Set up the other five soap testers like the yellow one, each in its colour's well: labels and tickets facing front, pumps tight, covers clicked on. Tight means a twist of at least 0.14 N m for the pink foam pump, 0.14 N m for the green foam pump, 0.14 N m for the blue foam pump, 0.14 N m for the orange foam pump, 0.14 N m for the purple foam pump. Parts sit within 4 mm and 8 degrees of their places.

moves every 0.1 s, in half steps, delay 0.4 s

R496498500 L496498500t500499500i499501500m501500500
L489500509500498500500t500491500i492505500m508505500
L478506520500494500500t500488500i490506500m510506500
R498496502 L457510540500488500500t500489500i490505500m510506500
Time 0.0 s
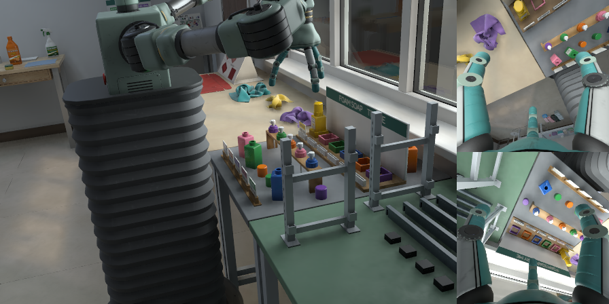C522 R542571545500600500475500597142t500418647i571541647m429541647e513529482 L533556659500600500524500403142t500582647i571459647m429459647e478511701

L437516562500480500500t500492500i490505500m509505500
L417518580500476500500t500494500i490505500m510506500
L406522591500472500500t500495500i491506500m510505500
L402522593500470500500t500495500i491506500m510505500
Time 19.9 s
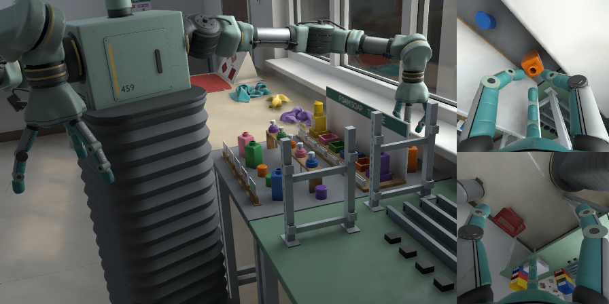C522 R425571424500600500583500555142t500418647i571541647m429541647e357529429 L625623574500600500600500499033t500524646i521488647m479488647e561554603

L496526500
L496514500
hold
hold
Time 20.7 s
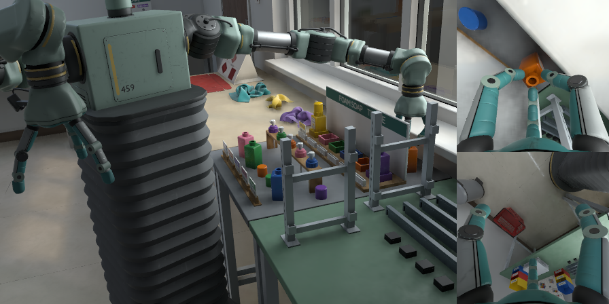C522 R425571424500600500583500555142t500418647i571541647m429541647e357529429 L625634574500600500600500497033t500524646i521488647m479488647e561559599

Lt500495500i495503500m505503500
Lt500495500i495503500m505503500
Lt500495500i495503500m505503500
Lt500498499i496502498m504502498
Lt500493496i490506494m510506494
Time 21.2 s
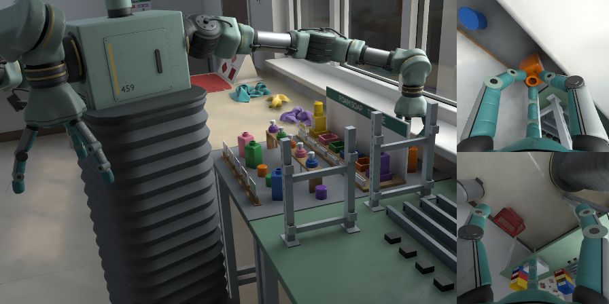C522 R425571424500600500583500555142t500418647i571541647m429541647e357529429 L625634574500600500600500497024t500520646i518490647m483490647e561559599

Lt500489494i485509491m515509491
Lt500491495i488507493m512507493
L498490500t500491496
L498468500
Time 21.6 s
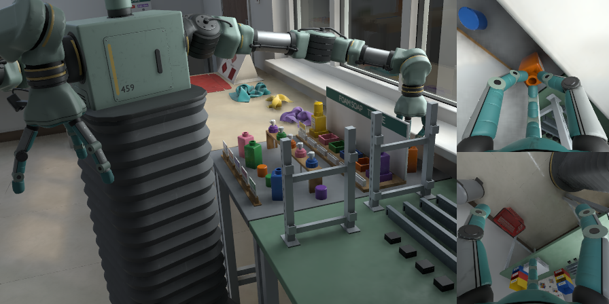C522 R425571424500600500583500555142t500418647i571541647m429541647e357529429 L625633574500600500600500497018t500517647i515491647m486492648e561559599

L498438500
L496402502
L494374503m513506493
L494358503t500489495i486508492m515507492
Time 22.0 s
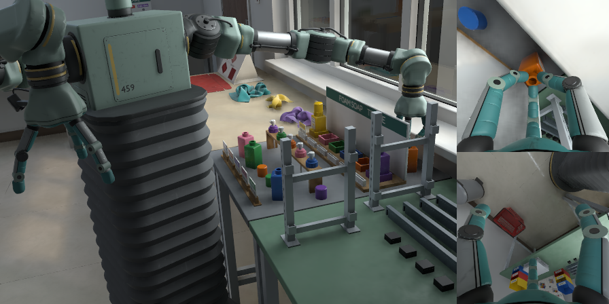C522 R425571424500600500583500555142t500418647i571541647m429541647e357529429 L626633573500600500600500497017t500517646i515492646m486493647e561559599

L494354501500502500500t500488494i485509491m516508491
L490354501500514500500t500487494i484509491m517509490
L482358502500532500500
L470364505500562500500t500488494
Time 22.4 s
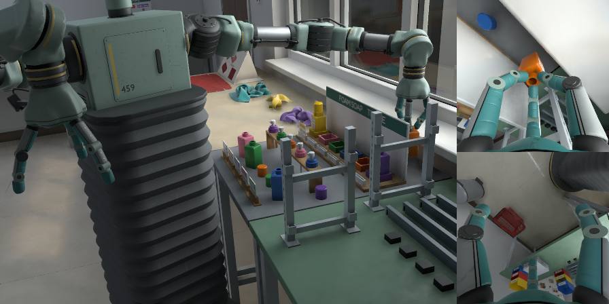C522 R425571424500600500583500555142t500418647i571541647m429541647e356529429 L626614574500600500600500497017t500517646i515492646m486493647e561550604

L461376507500590500500
L453396510500610502500
L449420511500620502500
L447446511502624500500
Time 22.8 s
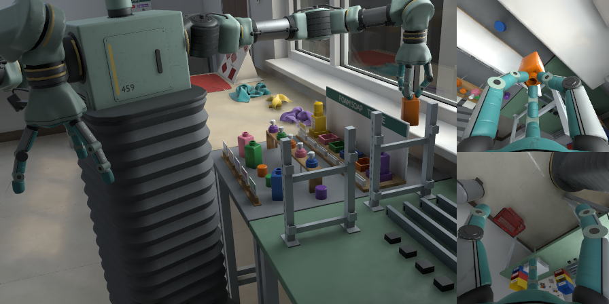C522 R425571424500600500583500555142t500418647i571541647m429541647e357529429 L624592574500600500599500485016t500516646i515492646m486492647e561544606

L447466509500626500500
L447484511500624500500
L447498511500624502500
L449512511502624500500
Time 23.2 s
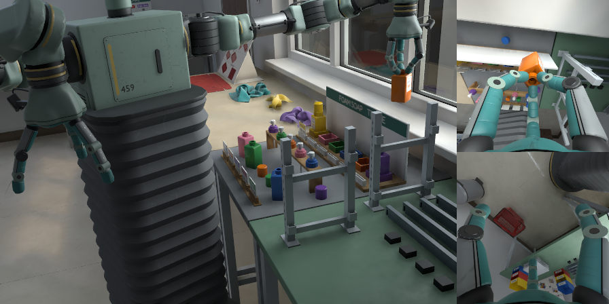C522 R425571424500600500583500555142t500418647i571541647m429541647e357529429 L617575575500600500570500429016t500516646i515492646m486492647e560538610

L449526509502626500500
L449544509500626500500
L447562511500624502500
L449582511500618502500e474510544
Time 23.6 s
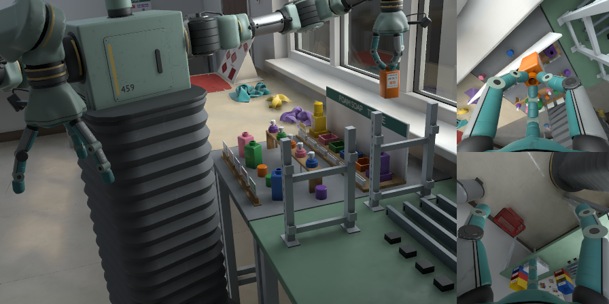C522 R425571424500600500583500555142t500418647i571541647m429541647e357529429 L608573577501600500503500400016t500516646i515492646m486492647e556537618

Re504502498 L453600510500610502500e473514538
L462616507500588500500
L472624504498562500500
L482626502498534500500
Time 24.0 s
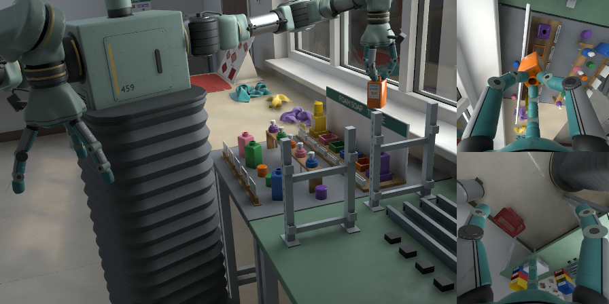C522 R425571424500600500583500555142t500418647i571541647m429541647e357529429 L600582578501600501434501425016t500516646i514492646m486492647e551538626

L490618501
L496598500
L498574502
L498544502
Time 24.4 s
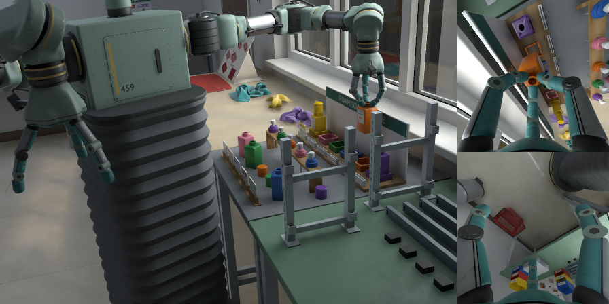C522 R425571424500600500583500555142t500418647i571541647m429541647e357529429 L594603579500600501406501467016t500516646i514492646m486492647e547540632

hold
L496504500
hold
hold
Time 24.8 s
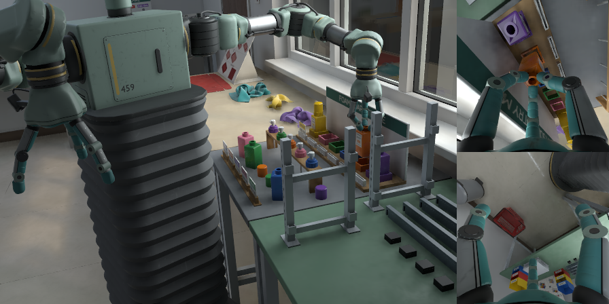C522 R425571424500600500583500555142t500418647i571541647m429541647e357529429 L593620579500600500405500470016t500516646i514492646m486492647e548541631

L498496500
hold
hold
hold
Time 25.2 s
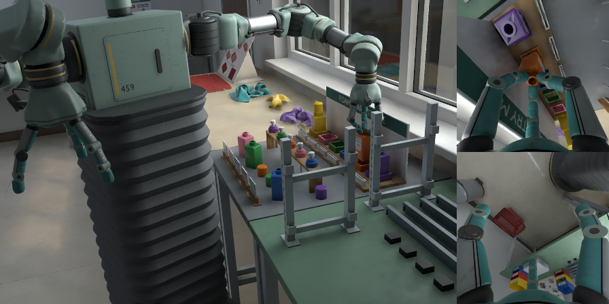C522 R425571424500600500583500555142t500418647i571541647m429541647e357529429 L593622579500600500405500470016t500516646i514492646m486492647e549541630

L496502500502504500500
L496508500504506500500
L496514500
L498518500
L498522500
L498524500
L496522500
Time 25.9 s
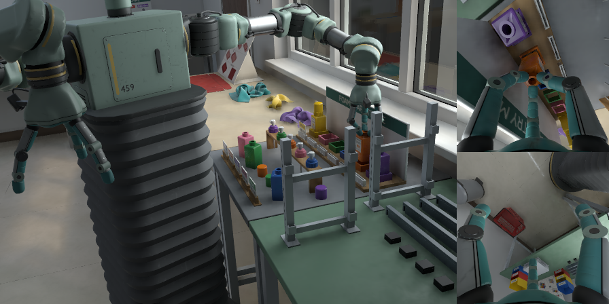C522 R425571424500600500583500555142t500418647i571541647m429541647e357529429 L593624579500600501404501472016t500516646i514492646m486492647e549541630

L496518500
L496510500
hold
L498498500
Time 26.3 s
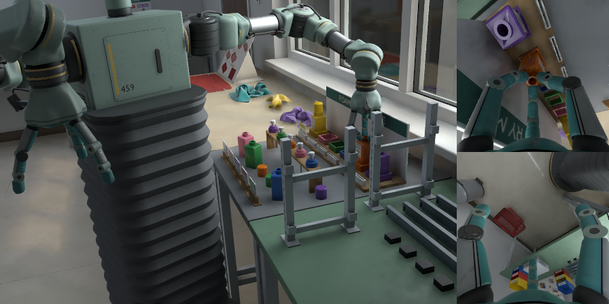C522 R425571424500600500583500555142t500418647i571541647m429541647e357529429 L593628579500600502404501472016t500516646i514492646m486492647e550542628

hold
hold
hold
hold
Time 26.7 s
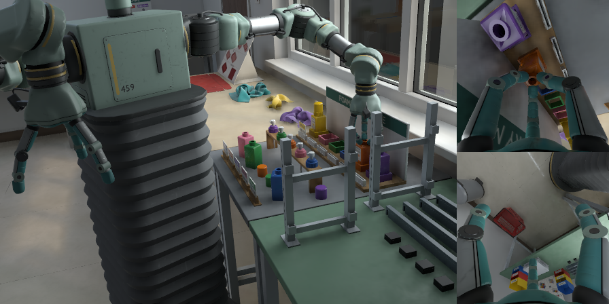C522 R425571424500600500583500555142t500418647i571541647m429541647e357529429 L593631579500600502404501472016t500516646i514492646m486492647e551542627

hold
L498496500
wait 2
L498494500t500494497i492505496m509504495
L496488498t500499500i499500500m501500500
L487470491t500501500i501499500m499499500
L474448480t500503500i502499500m498499500
L450430462500502500500t500504499i503499499m497499499
L433424448500506500500t500505500i505497500m494497500e495500507
L418436437500510500500t500504500e502502496
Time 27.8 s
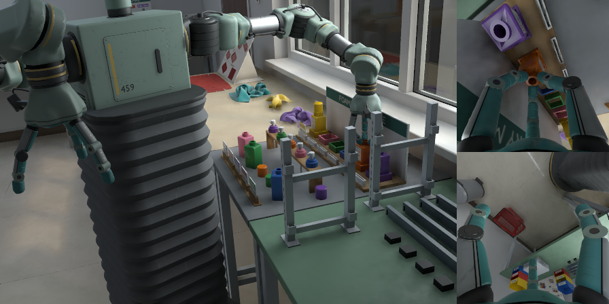C522 R425571424500600500583500555142t500418647i571541647m429541647e357529429 L593630579500600502404501472019t500517646i516491647m485492647e551542627

L412454431500514500500t500503501e509502485
L409474428498516500500e518500472
L409488426498518502500e525500462
L409498428498518502500
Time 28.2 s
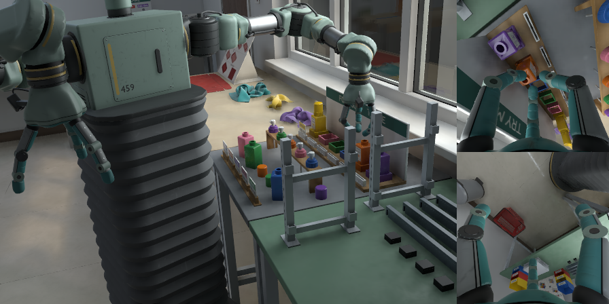C522 R425571424500600500583500555142t500418647i571541647m429541647e357529429 L585619572501600501403501474027t500522646i519489646m481490647e549541629

L409502428500518502500
L412504431500518502500
L418506435498516502500
L433506450498512500500
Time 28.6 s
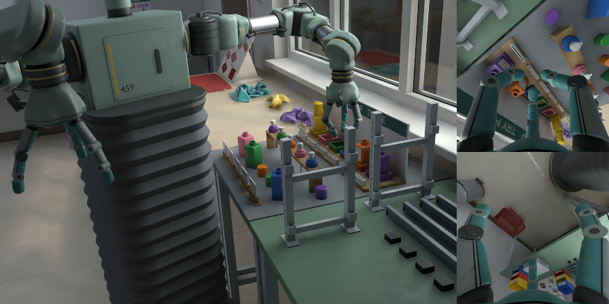C522 R425571424500600500583500555142t500418647i571541647m429541647e357529429 L568615557501600501401501485032t500524647i521488647m479488647e552541624

L453506464498508500500
L472502482
L487500493
hold
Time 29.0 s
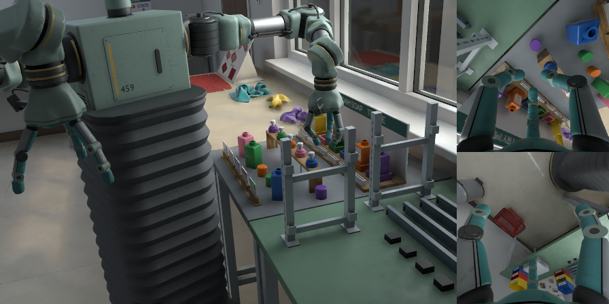C522 R425571424500600500583500555142t500418647i571541647m429541647e357529429 L556616547500600501400500494032t500524647i521488647m479488647e557542617

hold
hold
hold
hold
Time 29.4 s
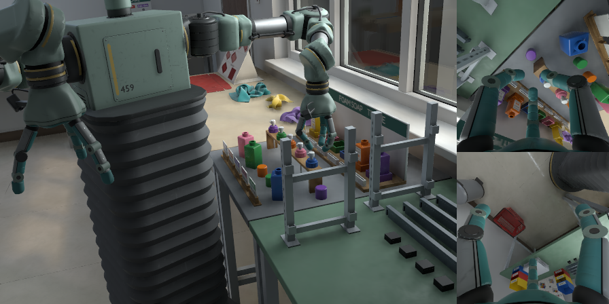C522 R425571424500600500583500555142t500418647i571541647m429541647e357529429 L551617543500600500400500497032t500524647i521488647m479488647e559543612

B500497504
B501487517
B503474536
B505463552
B507456561
B507454564
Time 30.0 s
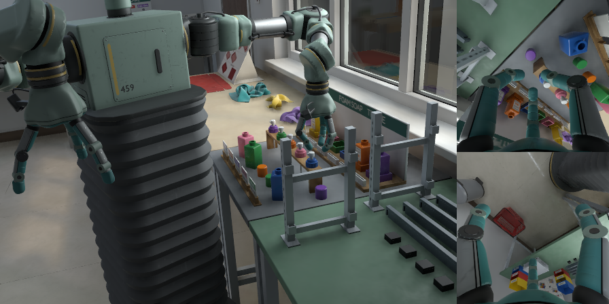C522 R426571424500600500583500556142t500418647i571541647m429541647e357529429 L551617544500600500400500496032t500524647i521488647m479488647e559543612

B506458559
B505466548
B503478531
hold
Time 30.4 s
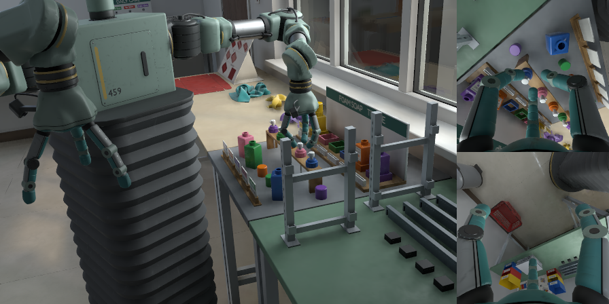C522 R433571414500600500574500568142t500418647i571541647m429541647e363529412 L539617552500600500402500481032t500524647i521488647m479488647e540543619

hold
hold
hold
L496496496500502500500
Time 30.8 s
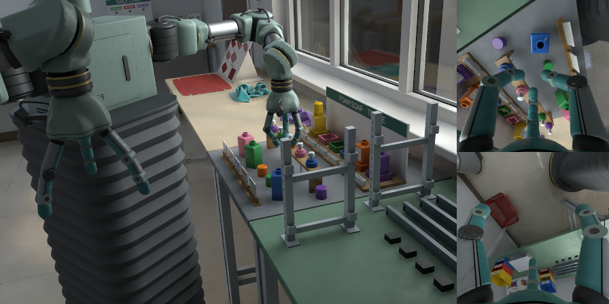C522 R441572407500600501565500576142t500418647i571541647m429541647e374529395 L529617557500600501405501469032t500524647i521488647m479488647e519543626

hold
hold
hold
hold
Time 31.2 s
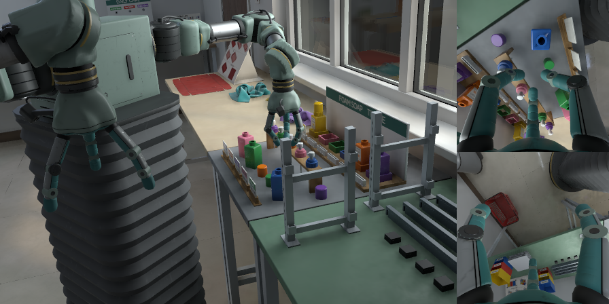C522 R441571409500600500565500576142t500418647i571541647m429541647e374529395 L530617558500600500405500469032t500524647i521488647m479488647e518543626

L493504493
L484512479
L470518460
L463522449500498500500
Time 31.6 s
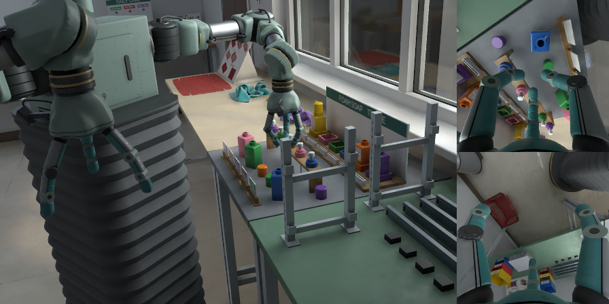C522 R441571408500600500565500576142t500418647i571541647m429541647e374529395 L529617557500600500405500470032t500524647i521488647m479488647e518543626

L466520451
L473518462
L484512479
L491508493
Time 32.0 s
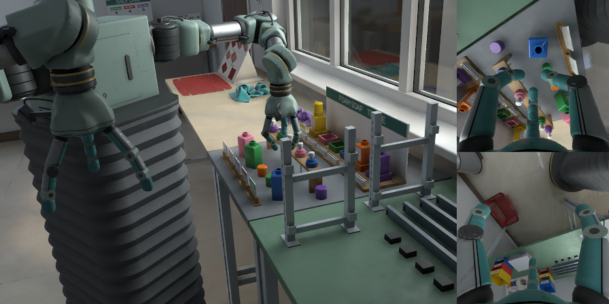C522 R441571408500600500565500576142t500418647i571541647m429541647e374529395 L527620554500600500405500470032t500524647i521488647m479488647e521544623

hold
L498502500
hold
hold
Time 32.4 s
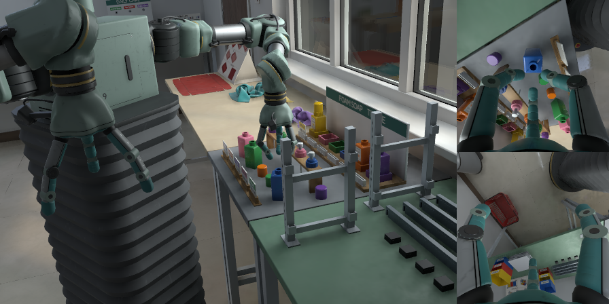C522 R441571408500600500565500576142t500418647i571541647m429541647e374529395 L523623547500600500405500469032t500524647i521488647m479488647e526547615

hold
hold
hold
hold
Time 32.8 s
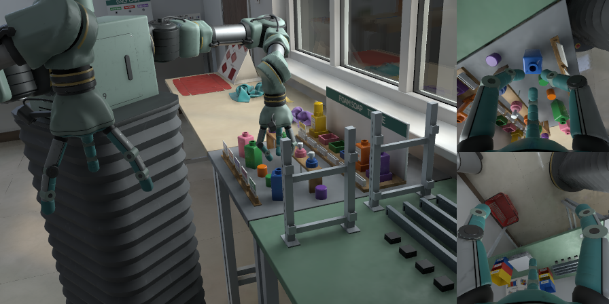C522 R441571408500600500565500576142t500418647i571541647m429541647e374529395 L523624547500600500405500469032t500524647i521488647m479488647e526547615

hold
L498498502
L498498504
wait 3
L496512496500506500500
L495526492500510500500
